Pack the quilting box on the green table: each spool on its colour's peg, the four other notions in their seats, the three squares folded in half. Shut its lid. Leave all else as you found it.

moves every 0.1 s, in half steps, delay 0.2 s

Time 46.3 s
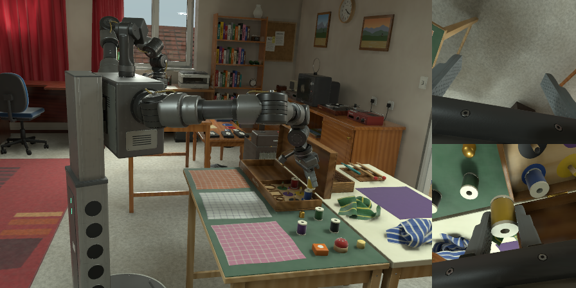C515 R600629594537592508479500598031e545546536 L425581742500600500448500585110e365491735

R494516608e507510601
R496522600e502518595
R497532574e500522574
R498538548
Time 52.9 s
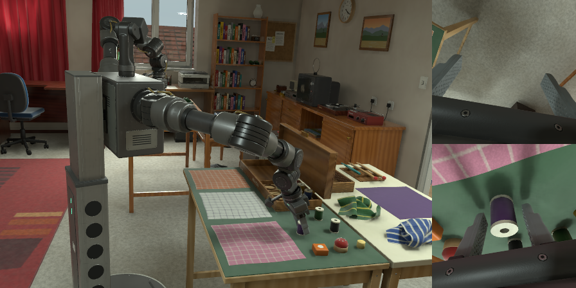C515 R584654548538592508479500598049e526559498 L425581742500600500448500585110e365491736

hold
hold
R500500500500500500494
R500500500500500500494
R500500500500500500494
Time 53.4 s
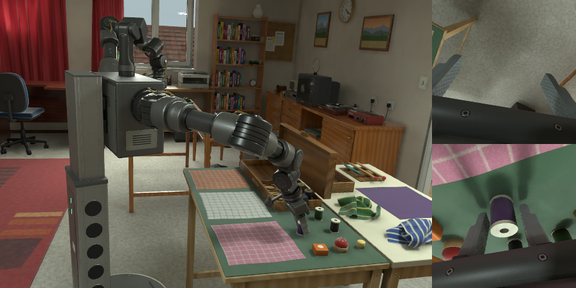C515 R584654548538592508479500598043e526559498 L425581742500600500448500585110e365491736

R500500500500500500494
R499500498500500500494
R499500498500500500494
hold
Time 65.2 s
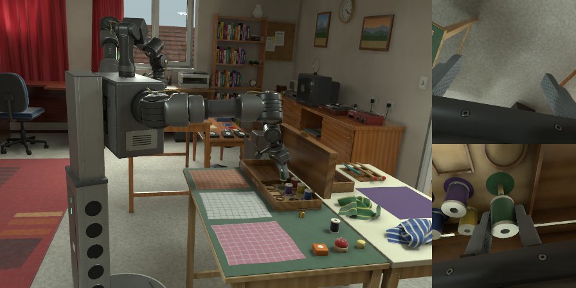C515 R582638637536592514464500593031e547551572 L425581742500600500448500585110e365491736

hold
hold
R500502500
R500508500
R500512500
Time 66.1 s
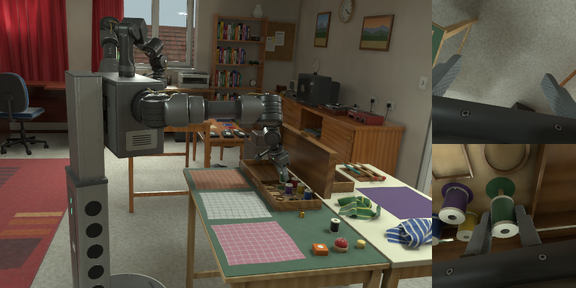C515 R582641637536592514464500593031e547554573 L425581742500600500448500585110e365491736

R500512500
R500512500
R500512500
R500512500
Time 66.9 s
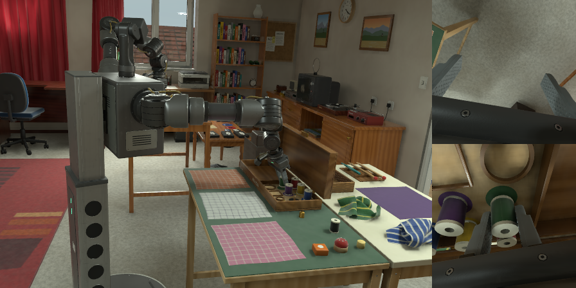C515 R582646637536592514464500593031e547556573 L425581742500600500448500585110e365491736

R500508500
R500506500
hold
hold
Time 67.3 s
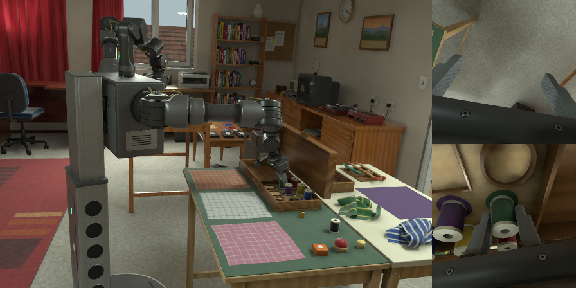C515 R582648637536592514464500593031e547558573 L425581742500600500448500585110e365491736

hold
R500500500500500500512
hold
hold
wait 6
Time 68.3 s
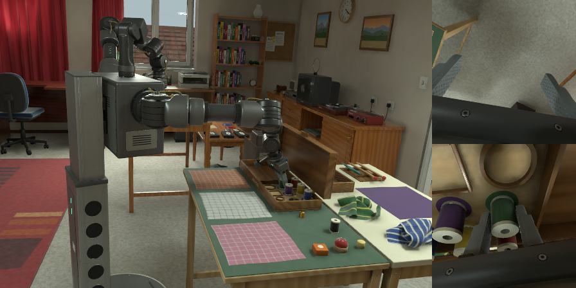C515 R582648637536592514464500593041e547558573 L425581742500600500448500585110e365491736

hold
R496484498
R493468498
R490444497
R489434491e500450483
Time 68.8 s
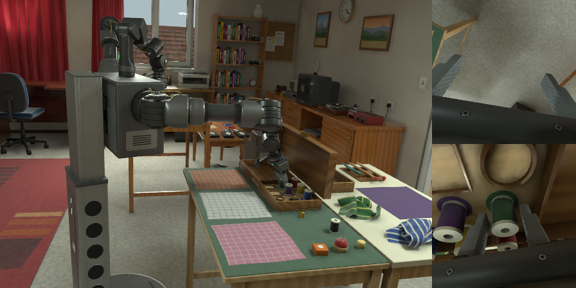C515 R582647637536592514464500593043e547558573 L425581742500600500448500585110e365491736

R500432463
R515446429500502500500
R529464404498504501500
R538478393500506503500
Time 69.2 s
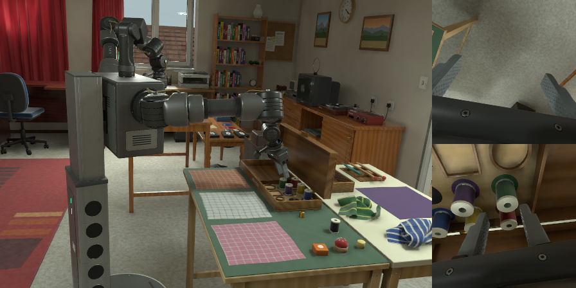C515 R581635633537592514464500593043e547550569 L425582742500600500448500585110e365491736

R541490393501508502500
R541494393500508500503e492498407
R541498393499506498500e489496417
R543500392499506498500e487500421
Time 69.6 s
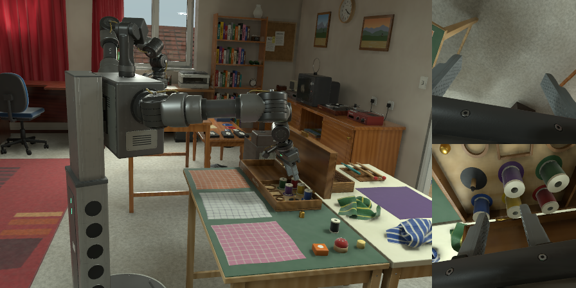C515 R587631614536592513468499595043e547547551 L425581742500600500448500585110e365491736

R543504392500506500500e483506419
R544506394500506500500e483506429
R544510394500506500500
R544512394500508500500
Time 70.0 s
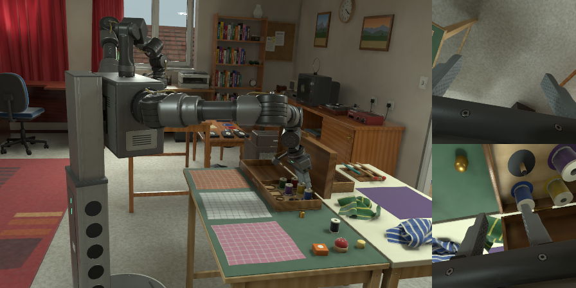C515 R595631594537592511472500596046e545547536 L425581742500600500448500585110e365491736

R544516394500508500500
R545520395500506500500
R546526397500506500500e485512462
R545534403
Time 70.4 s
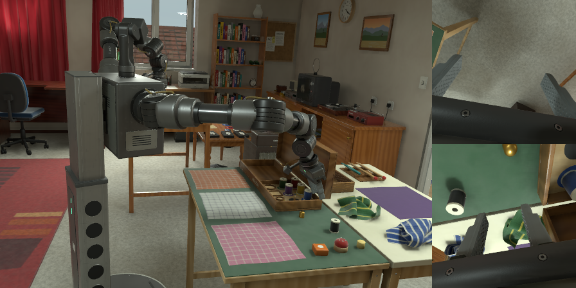C515 R605634571537592509476500597046e540551521 L425581742500600500448500585110e365491735

R541550423
R534566445
R526570474
R519566491
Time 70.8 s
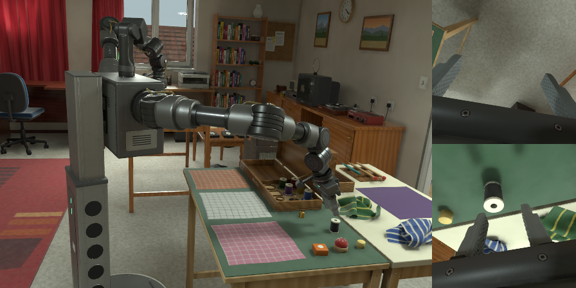C515 R612641556537592509478499598046e539553518 L425581742500600500448500585110e365491736

R510550503
R505534504
R501516502
hold
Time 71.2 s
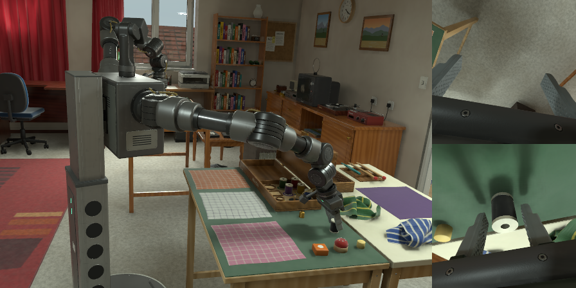C515 R615653554537592509478500598046e540560522 L425581742500600500448500585110e365491736

R500500500
R500500500500500500494
hold
hold
R500498500500500500494
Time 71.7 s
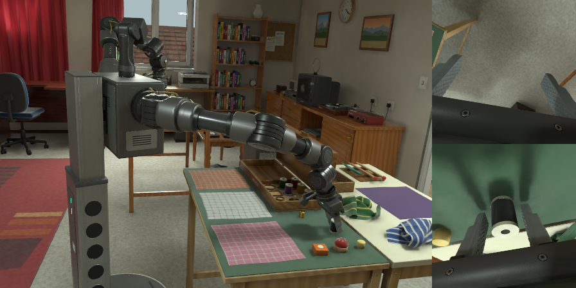C515 R615654554537592509478500598046e541562522 L425581742500600500448500585110e365491736

R500498500500500500494
R500500500500500500494
R500500500500500500494
R500500500500500500494
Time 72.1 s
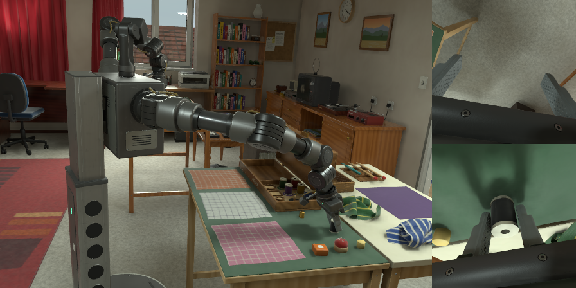C515 R615654555537592509478500598032e541562522 L425581742500600500448500585110e365491736

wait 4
R500486500
R500468500
R500446500e497464490
R500430503
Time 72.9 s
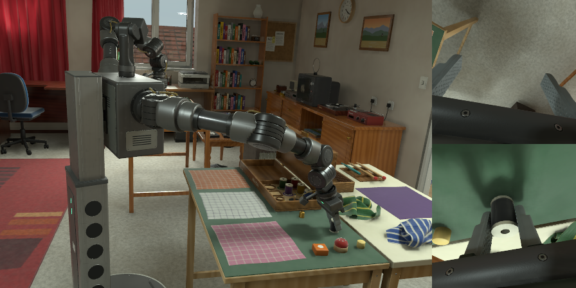C515 R615653555537592509478500598031e540562522 L425581742500600500448500585110e365491736

R492418516
R481414536
R468428558
R459446577
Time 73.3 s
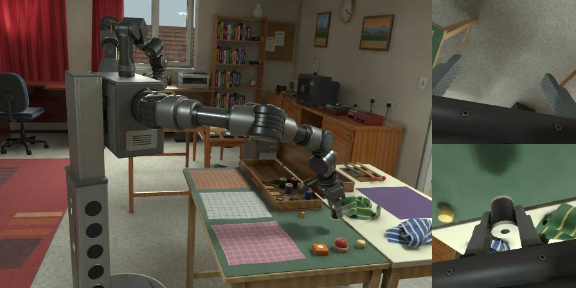C515 R615640556538592509478499598031e540554520 L425581742500600500448500585110e365491736

R453466591
R449478596e515478541
R449490596
R447496598
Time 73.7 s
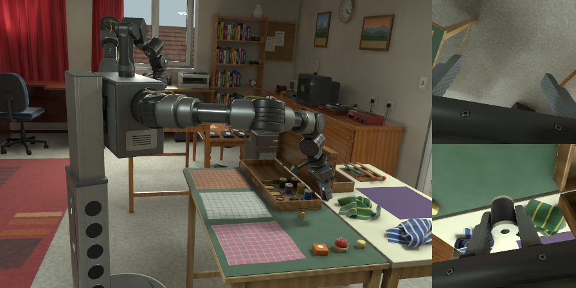C515 R607630571538592509478500598031e540549522 L425581742500600500448500585110e365491736

R449502596
R448510595
R450518591
R455524585e515506565
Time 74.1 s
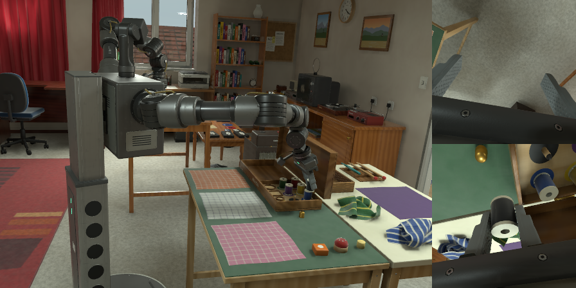C515 R597629589538592509478500598031e543547531 L425581742500600500448500585110e365491735

R467534564e512512553
R479540540e508516539
R489538515
R496528505
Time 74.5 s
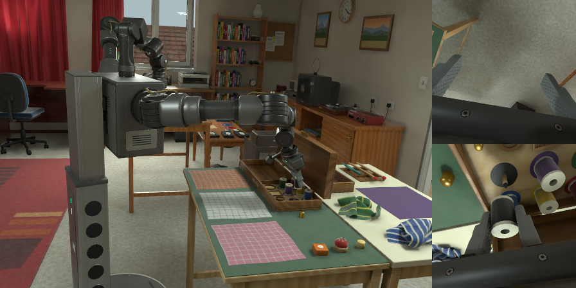C515 R590634604538592508478500598031e546548543 L425581742500600500448500585110e365491736

R500514500
hold
hold
hold
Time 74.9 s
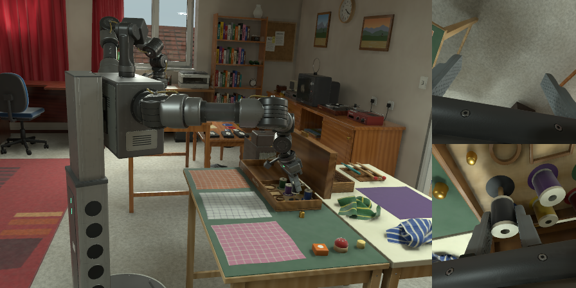C515 R589639605537592509478500598031e547551545 L425581742500600500448500585110e365491736

hold
R499502498
R500508497
R499512498
R500512500
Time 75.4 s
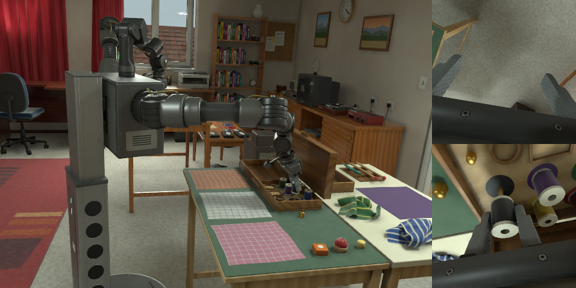C515 R589639605537592509478500598031e547551545 L425581742500600500448500585110e365491736

R500512500
R500512500
R500512500
R500512500
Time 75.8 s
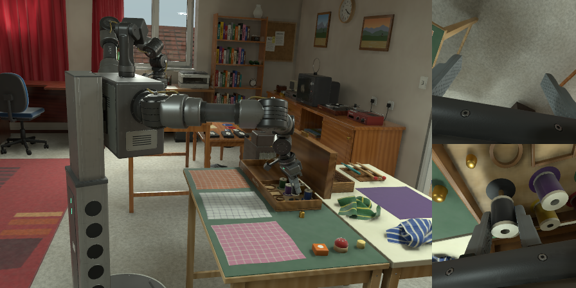C515 R589641605537592509478500598031e547553545 L425581742500600500448500585110e365491736

R500512500
R500512500
R500512500
R500512500
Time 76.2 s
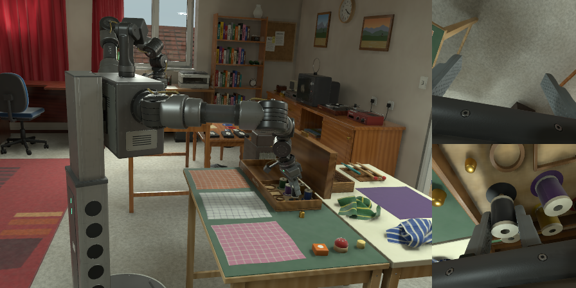C515 R589644605537592509478500598031e547554546 L425581742500600500448500585110e365491736

R500512500
R500512500
R500510500
R500508500
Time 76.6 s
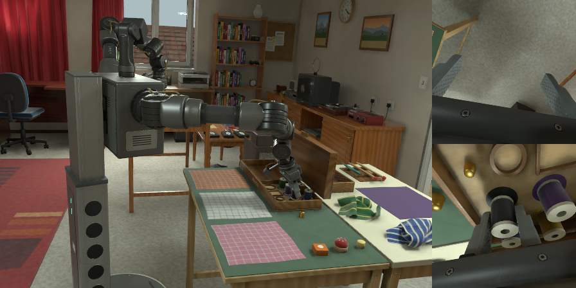C515 R589646605537592509478500598031e547556546 L425581742500600500448500585110e365491736

R500506500
hold
hold
hold
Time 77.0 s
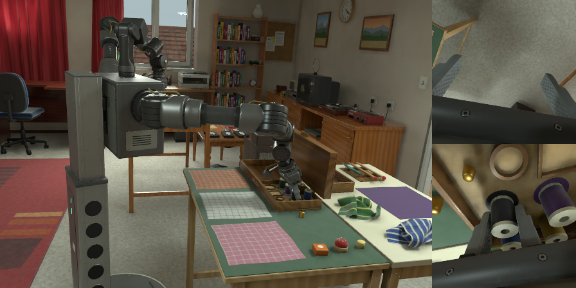C515 R589648605537592509478500598031e547557546 L425581742500600500448500585110e365491736

R499500498500500500511
hold
hold
R500500500
hold
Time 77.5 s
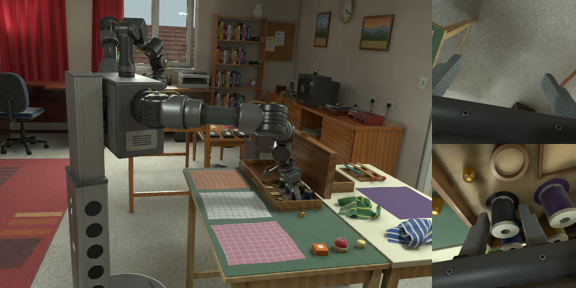C515 R589648605538592509478500598042e547557546 L425581742500600500448500585110e365491736

hold
R497486500
R494470499
R489446498
R487436492e497458485
R489440461500502500500
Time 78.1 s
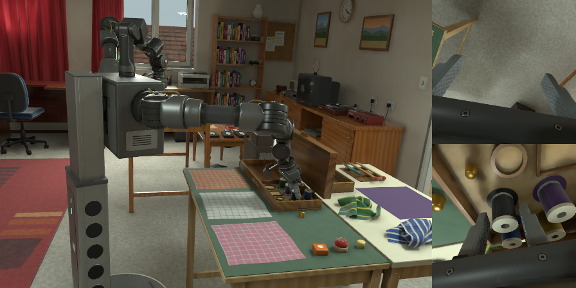C515 R588645605538592509478500598042e547556545 L425581742500600500448500585110e365491736

R494454428498504501503
R498474402500504503500
R502486394499506506505
R504498390499506506500
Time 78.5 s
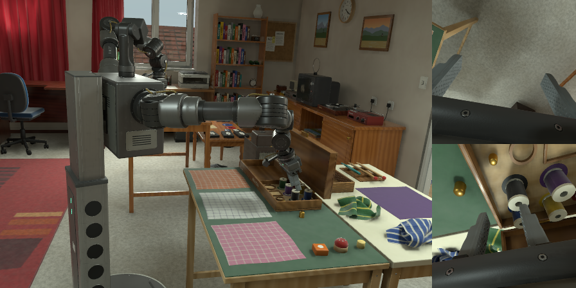C515 R586634596538592508480500598042e545549538 L425582742500600500448500585110e365491736

R504500393498508504503e468498419
R503504392498506504500
R504506393498506504503
R504508390499506506500
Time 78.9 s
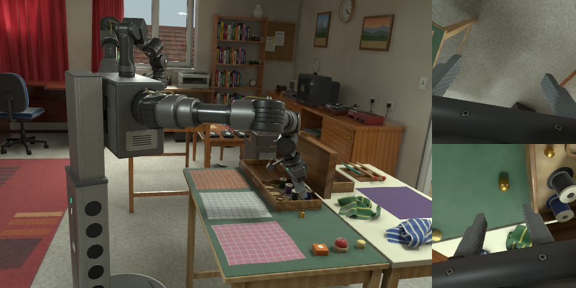C515 R587634573535594506484500599050e538549518 L425581742500600500448500585110e365491736

R507510391501508504500
R507512391501508504500
R506516392498508504504
R505518395498506504500
